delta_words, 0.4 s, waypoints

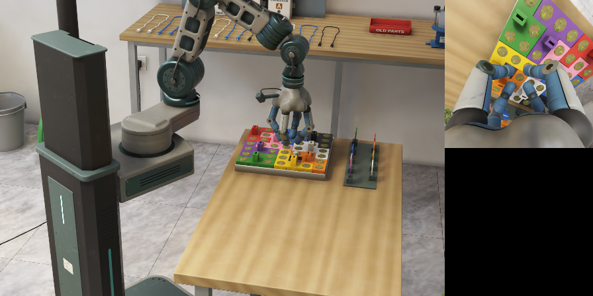R 198 848 1848, -1 100 1, 42 -1 91, 30, tips 0 -24 157, 25 0 157, 0 25 157, -24 0 157. Base. Camera 1740, 0 43 90, 100 -1 0

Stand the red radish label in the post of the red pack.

R right 147 down 2 away 49 cw 18t500500500i500500500m500501501r499500500 B500500500
